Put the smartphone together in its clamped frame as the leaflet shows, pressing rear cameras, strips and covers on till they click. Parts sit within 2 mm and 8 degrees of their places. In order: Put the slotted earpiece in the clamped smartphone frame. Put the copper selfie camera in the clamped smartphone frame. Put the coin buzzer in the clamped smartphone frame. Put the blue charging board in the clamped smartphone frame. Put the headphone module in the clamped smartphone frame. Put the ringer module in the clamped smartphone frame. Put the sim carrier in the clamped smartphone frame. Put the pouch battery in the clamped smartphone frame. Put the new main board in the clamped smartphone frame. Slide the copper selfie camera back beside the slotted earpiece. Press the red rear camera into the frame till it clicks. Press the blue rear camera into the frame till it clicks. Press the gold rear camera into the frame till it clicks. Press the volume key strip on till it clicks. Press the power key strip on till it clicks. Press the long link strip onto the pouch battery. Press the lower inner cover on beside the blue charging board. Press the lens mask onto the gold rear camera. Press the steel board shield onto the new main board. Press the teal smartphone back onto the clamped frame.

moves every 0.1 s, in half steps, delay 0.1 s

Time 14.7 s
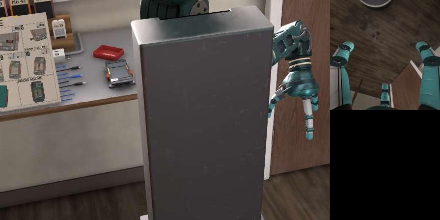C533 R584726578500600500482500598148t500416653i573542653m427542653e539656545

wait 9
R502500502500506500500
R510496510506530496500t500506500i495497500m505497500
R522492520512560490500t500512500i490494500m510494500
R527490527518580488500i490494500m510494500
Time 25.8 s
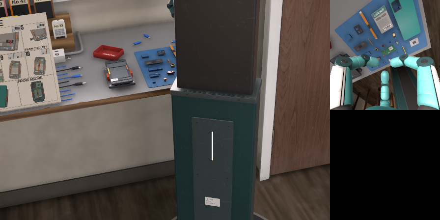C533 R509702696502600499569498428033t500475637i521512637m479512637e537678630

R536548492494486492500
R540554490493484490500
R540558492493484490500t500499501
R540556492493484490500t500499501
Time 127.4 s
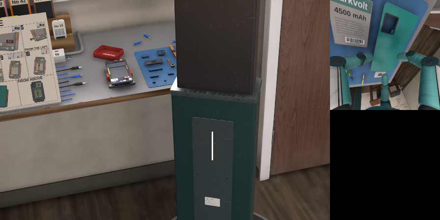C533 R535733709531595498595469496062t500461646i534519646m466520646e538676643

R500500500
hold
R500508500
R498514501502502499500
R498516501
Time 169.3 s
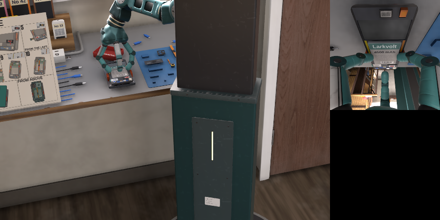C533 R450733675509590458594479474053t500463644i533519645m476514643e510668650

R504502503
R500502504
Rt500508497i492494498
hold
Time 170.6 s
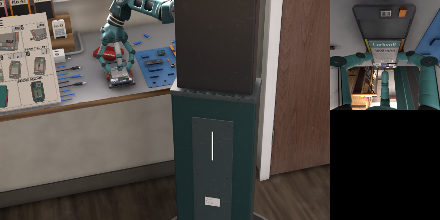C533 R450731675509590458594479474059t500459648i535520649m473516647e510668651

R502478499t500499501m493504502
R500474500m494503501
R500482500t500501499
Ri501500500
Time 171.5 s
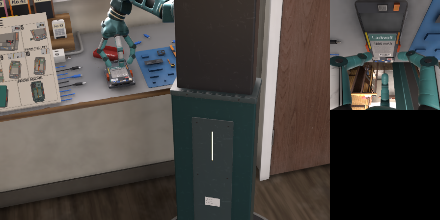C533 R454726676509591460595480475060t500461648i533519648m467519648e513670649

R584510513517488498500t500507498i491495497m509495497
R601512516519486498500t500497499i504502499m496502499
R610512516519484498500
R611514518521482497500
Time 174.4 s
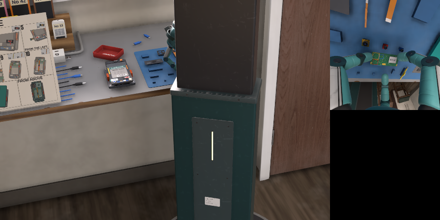C533 R511739686520598499598480496062t500460646i534520646m466520646e539678624

hold
R504500500
R502498499t500501500
R497496499t500503497i498499496m502499496
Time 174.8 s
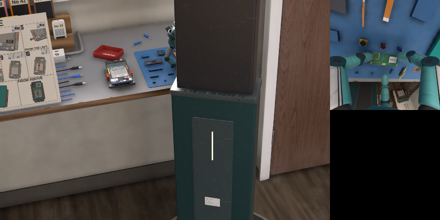C533 R512739686521598499598479496062t500460646i534520646m466520646e539678624

R496492500t500508492i493496490m507496490
R499488503498498501500t500512491i490494491m510494491
R504488505494496505500i490494494m510495494
R510488506488492508500i491495498m508495498
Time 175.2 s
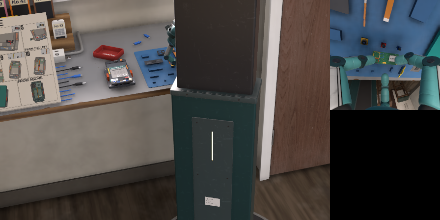C533 R511737686520598499598480497044t500470638i526515637m474515637e539678624

R515492508484488512500t500502499i495497499
R517494512481484516500t500502500i497498500
R517494512481484516500t500505500
R516494510483486515500t500500499i496498499m503498499
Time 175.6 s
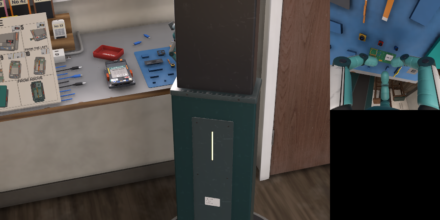C533 R514735688511599489599490509031t500474637i520511636m480511636e538678630

R512496507485488514500t500503497i491495496m508495496
R510496506488490512500t500500499i499500500m501500500
R509498505491492509500t500506498i496498497m504497497
R509498505494494505500t500501501i505503502m496502502
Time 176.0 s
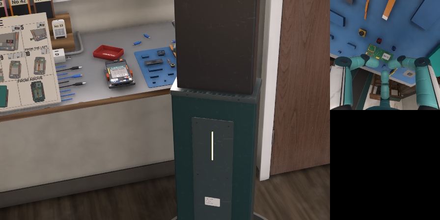C533 R517734689503598480598501517022t500477635i515509635m485509635e538677638

R504498503495496504500t500501502
Rt500499502
hold
hold
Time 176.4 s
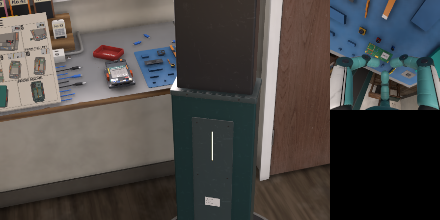C533 R517734689501597477598504520026t500478636i519511636m482510636e538676640

R497514499500504491500i500500501
R497528499498508483500
R496532497498508483500
R497528499499506489500
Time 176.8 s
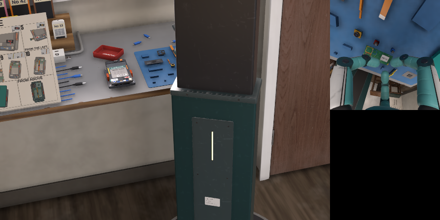C533 R517739689508597476599495516027t500478637i519511637m482511636e537676641

R498520501
R500514500
R500508500
R500504500
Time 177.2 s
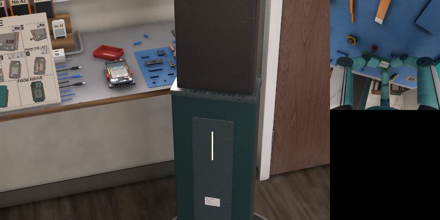C533 R517742689510596476599493514027t500478637i519511637m482511636e537676641

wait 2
Rt500503500i497498500m502499501
Rt500505500i495497500m504498501
Rt500505500m504498500
Rt500504500i495497500m505497500
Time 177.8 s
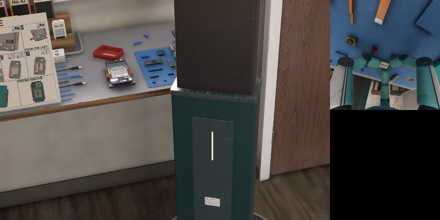C533 R517742689510596476599494514021t500482637i516509637m484509637e537676641

Rt500504500i495497500m505497500
Rt500501500i498499500m502499500
Rt500501499i497498497m503498497
Rt500502497i495497495m505497495
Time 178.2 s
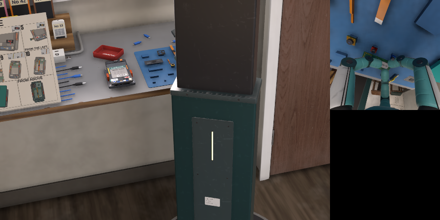C533 R517742689510597476599494514016t500484637i514508638m486508638e537676641

hold
R500498500
R500494500
R500490500t500502499
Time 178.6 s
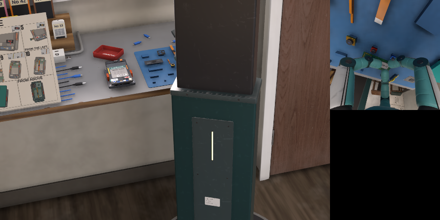C533 R517742689510596476599494514016t500484636i514508637m485508637e537676641

R500486500
R500486500
R500488500
hold
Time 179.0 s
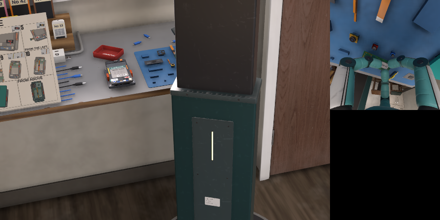C533 R517740689510597476599494514016t500483636i514508637m485508637e537676641

hold
hold
R483496502t500504498i493496495m507496495
R463492502503500501500m508495494
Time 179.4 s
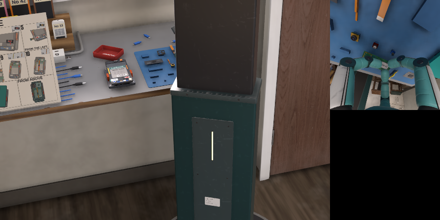C533 R517739689510596476599494514016t500483636i514508637m486508637e537676641

R440490504507500501500
R420490505511498504500
R405492506511498504500
R396492505512498506500
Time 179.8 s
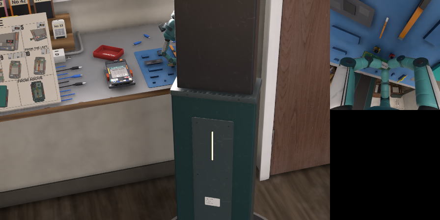C533 R503737690509598481599494515016t500484636i514508637m486508637e534676641

R393494507512498506500
R393494507512498506500
R393494507512498506500
R392494505512498506500
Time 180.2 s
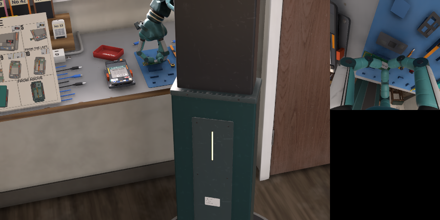C533 R480736692507599489599495516016t500484636i514508637m486508637e528675644

R396494505512498506500
R403492506511498504500
R419494506509500505500
R433496503507500505500
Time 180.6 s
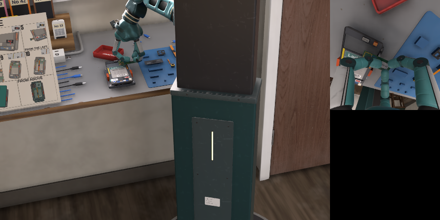C533 R457734694504600497598496517016t500484636i514508637m486508637e516671650

R454504502506498504500
R474508501
hold
R498502501
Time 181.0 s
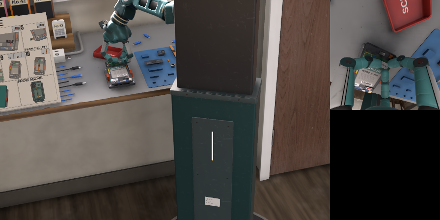C533 R450735694503600500598497518016t500484636i514508637m486508637e512669651

hold
hold
R500504500502500499500
R500508500504500498500
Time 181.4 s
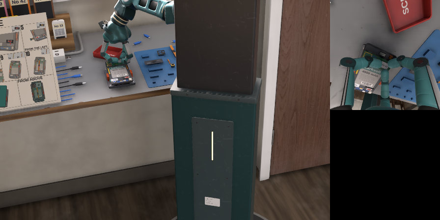C533 R450736694503600500598497518016t500484636i514508637m486508637e512669651

R500508500
R500506500
hold
R498502501
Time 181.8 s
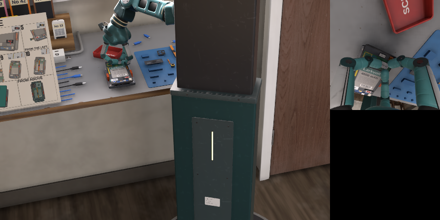C533 R450737694504600502598496518016t500484636i514508637m486508637e512669651

R499502498
hold
R502502499
R504502500
R503502501
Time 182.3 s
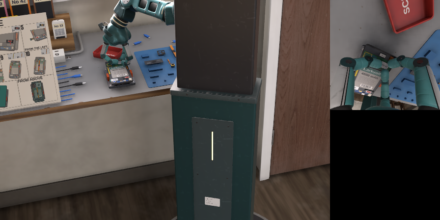C533 R450737694503600502598496518016t500484636i514508637m486508637e512669650

R502502504
R499502503
R497502504
R498500501
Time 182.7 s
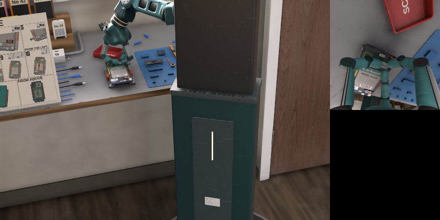C533 R450737694504600502598496518016t500484636i514508637m486508637e512669651

Rt500503498i494497496m506496495
Rt500501500i498499499m502499499
Rt500499500i501500500m499500500
Rt500498500i501501500m499501500
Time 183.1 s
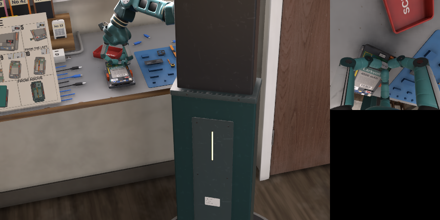C533 R450737694504600502598496518016t500483636i514508637m486508637e512669651

Ri502501500m498501500
hold
hold
Ri502501501
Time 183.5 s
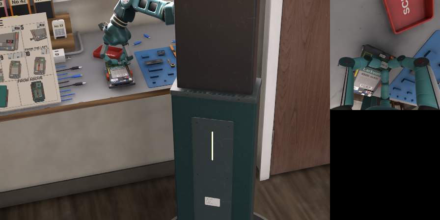C533 R450737694504600502598496518019t500482636i514508636m484509637e512669651

R500496500i502501501
R500488500i503501501
R502480499
R500472500i501500500
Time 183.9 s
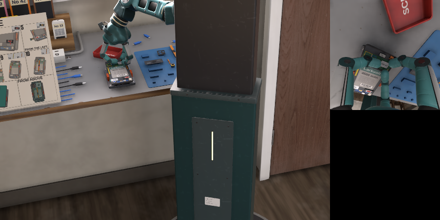C533 R450735695504600502598496518021t500481636i516509637m484509637e512669650

R500472500
R500482500
hold
hold
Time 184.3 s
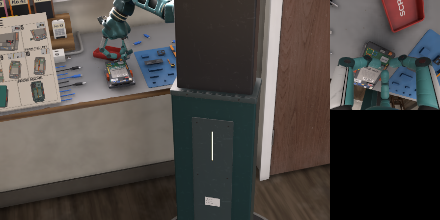C533 R450731694503600502598496518022t500481636i517510637m484509637e512669650

hold
R500500500499474498500t500498500i501500499m499501499
R500500500497446499500
R501500502497424499500m499501500
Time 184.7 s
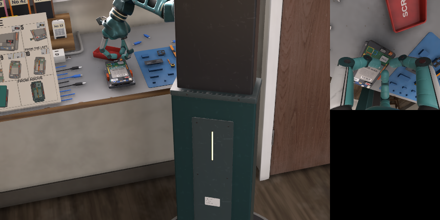C533 R450731694504600502593496536023t500480636i517510636m483510636e510668653

R501500502498412501500
R500500500498406501500
R500500500499404503500
R499500498502402504500
